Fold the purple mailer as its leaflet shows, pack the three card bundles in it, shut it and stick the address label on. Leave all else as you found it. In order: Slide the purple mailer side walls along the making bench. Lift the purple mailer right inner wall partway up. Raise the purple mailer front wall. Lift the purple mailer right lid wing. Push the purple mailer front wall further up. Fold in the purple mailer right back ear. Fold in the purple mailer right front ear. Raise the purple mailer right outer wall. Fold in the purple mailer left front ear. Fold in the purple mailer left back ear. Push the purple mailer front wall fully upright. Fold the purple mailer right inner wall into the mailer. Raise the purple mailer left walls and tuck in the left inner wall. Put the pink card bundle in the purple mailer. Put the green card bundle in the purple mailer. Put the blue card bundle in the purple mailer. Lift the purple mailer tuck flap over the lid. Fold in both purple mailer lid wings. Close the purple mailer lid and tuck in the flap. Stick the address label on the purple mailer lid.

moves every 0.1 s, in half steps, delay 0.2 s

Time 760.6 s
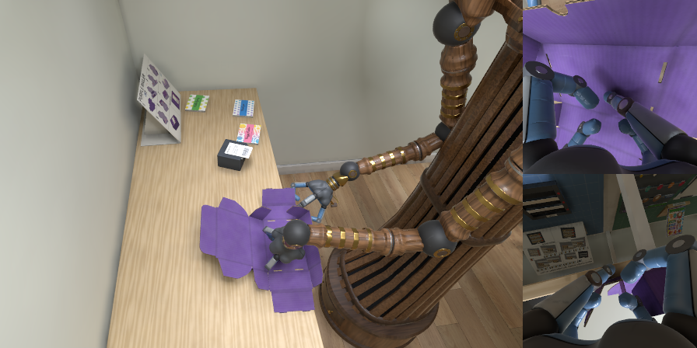C548 R553781459424556468473427437015t500500679i535500632m500535632r466500632e701702500 L537773406496594535575525439012t500497677i535500632m500466632r466500632e644706380

R500468503500494500500e503498514 Lt500523510
R499466499500492500500t500499500 Lt500524510
R501466493500488500500t500499500
R501464490500484500500t500502499
R501464484500482500500t500505497 Lt500522510
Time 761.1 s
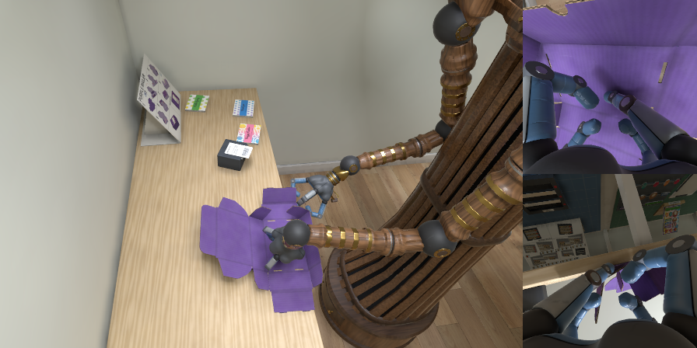C548 R553774459425556465475427436018t500497680i535500632m500535632r466500632e702701503 L537773406496594535575525439013t500498677i535500632m500466632r466500632e644706380

R501470482500482500500t500507496 Lt500521510
R500476483499474501500t500508495
R500482483499466501500t500507496 Lt500520510
R498486482500464500500t500506497 Lt500519509
R498488482500466500500t500506497 Lt500520509
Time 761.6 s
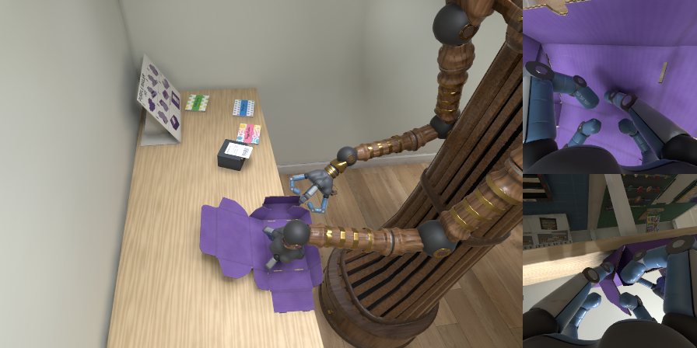C548 R553765454434556450489427432017t500498679i535500632m500535632r466500632e696703516 L537773406496594535575525439013t500498677i535500632m500466632r466500632e644706380

R498490482499468499500
R503494483499472499500 Lt500517509
R503496489500482500500 Lt500516509
R501498496500496500500 Lt500516508
R501502504500510500500 Lt500519509
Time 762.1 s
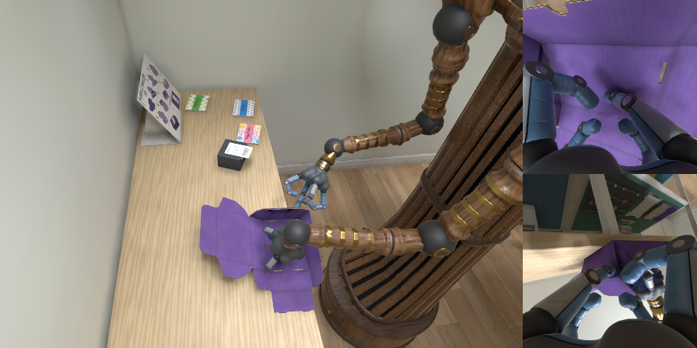C548 R553763449450556434508427432014t500501678i535500632m500535632r466500632e687705520 L537773406497594534576525439013t500498677i535500632m500466632r466500632e644706380

R503504508500520500500 Lt500520509
R503504511500524500500t500501500
R502506513500526500500 Lt500521509
R503510514500528500500t500499501
R503514514500530500500 Lt500519509
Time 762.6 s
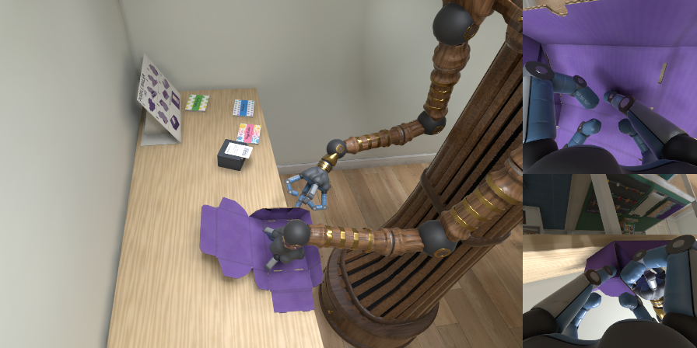C548 R553764451445556439501427431012t500503677i535500632m500535632r466500632e691704520 L538773406497594534576525439012t500497677i535500632m500466632r466500632e644706380

R502512513500530500500
R503514514501528501500 Lt500518509
R500524517501526501500t500499500 Lt500517509
R497534517500524500500t500498501m498500500 Lt500516509
R499524510500516500500
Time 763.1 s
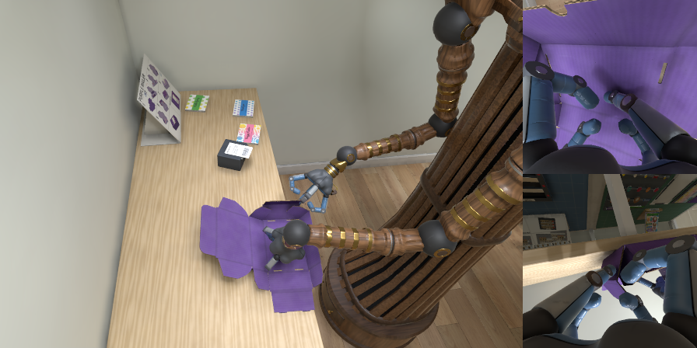C548 R553768456429556457483427434013t500502678i535500632m501534632r466500632e701701511 L538773406496594534576525439012t500498676i535500632m500466632r466500632e644706380

Rm498500501
R499502501 Lt500517508
hold
Lt500518508
R501500501 L506510500t500521510
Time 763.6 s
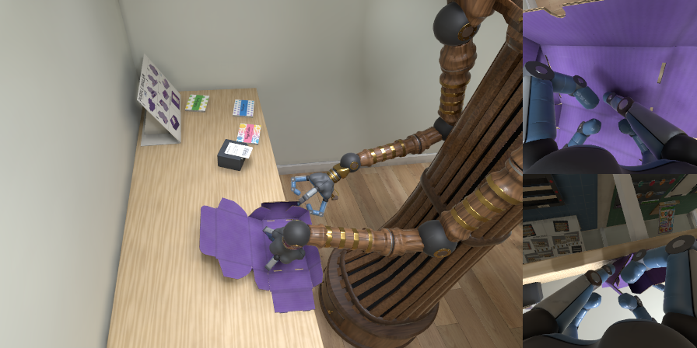C548 R553771458425555463477427436014t500500679i535500632m500534631r466500632e702701508 L538773406496594534576525439010t500495676i535500632m500466632r466500632e644706380

R516498504m500500502 L506500500
R530494507501500496500 L507484498t500521510
R535484504500500494500m501500500e531486488 L514470494500502500500t500519508
R531472497501500493500 L520458486500506506500
R527464487503498491500 L533456468500512514500t500495498
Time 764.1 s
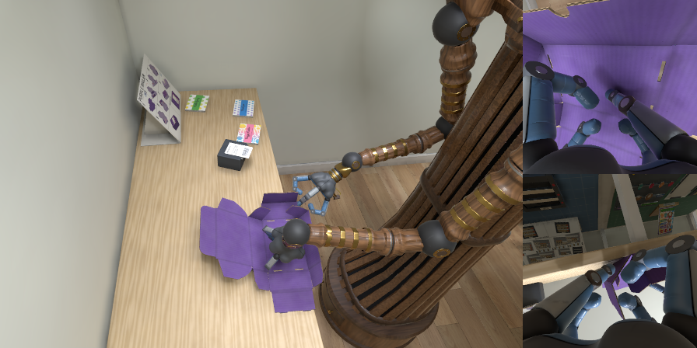C548 R557771459427557463476427436014t500500679i535500632m499534633r466500632e707699507 L538771405497594534576525439025t500510683i535500632m500466632r466500632e645706380

R520458483503498489500 L549464453499520521500t500487495
R511452477504498484500e495502479 L557470444499524524500t500486494
R502448469505496480500e476512496 L560474441500522525500t500490495
R494452463504496479500e459520496 L560478441502522524500
R489460456504498479500e446526487 L560482441502524524500t500498499
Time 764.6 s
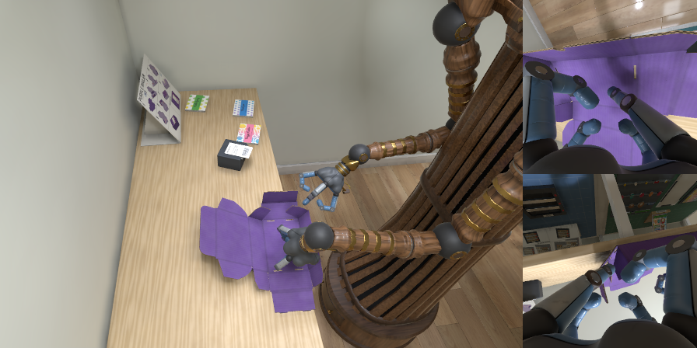C548 R562761455433564464470431434014t500500679i535500632m500534632r466500632e710697502 L547761396487593535562535430020t500505681i535500632m500466632r466500632e659709380

R485470452505498477500e433530483 L564488440500524525500
R482478447505498477500 L567492439500524525500
R479488444505498477500 L570494442500524525500
R476500444505498477500 L568498447500522525500
R469506448505500477500 L557506458500522525500
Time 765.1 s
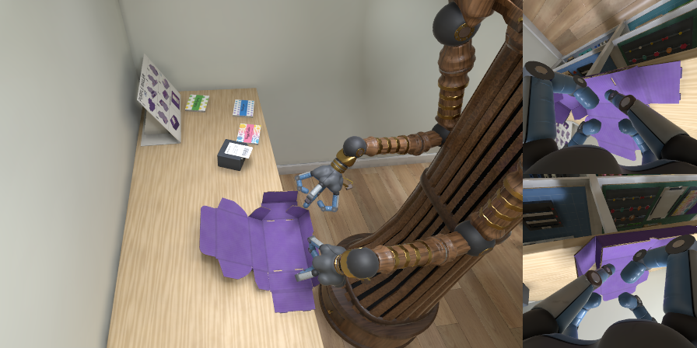C548 R560752443448578466458441431014t500500679i535500632m500534632r466500632e695704499 L563756379473587541535548419015t500500679i535500632m500466632r466500632e679711385

R462510453505500477500 L545516471500522525500
R455512460505500477500 L529530484500522525500
R454514464504502479500 L515544496502522524500
R450514468504502479500 L501554504502522524500
R451512473503500480500 L494556509500520523500
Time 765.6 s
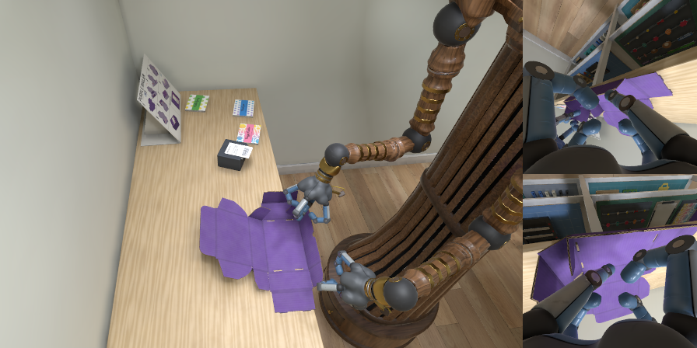C548 R551754429466589470447455428014t500500679i535500632m500534632r466500632e666710497 L577759369462579549503554416015t500500679i535500632m500466632r466500632e692709390

R470506485501500487500 L496536507499512516500
R491500497
hold
hold
hold
